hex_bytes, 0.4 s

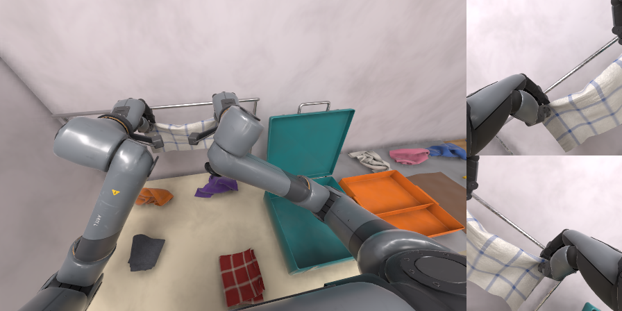R -39 262 428, -10 80 59, -14 -60 79, 0, tips 17 41 122, 24 55 124, 6 54 124, -13 50 120. L -248 261 391, -11 81 58, 14 59 -79, 0, tips 17 -41 122, 24 -56 124, 6 -55 124, -13 -52 121. Base. Head -10 45. Camera 682, 0 71 71, 100 0 0

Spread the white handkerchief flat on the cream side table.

7235C4A469A080C7F7FFF8008008008008008008008008008008008008D4A3AA4D6748037FBFFF800800800800800800800800800800800800800800800800800
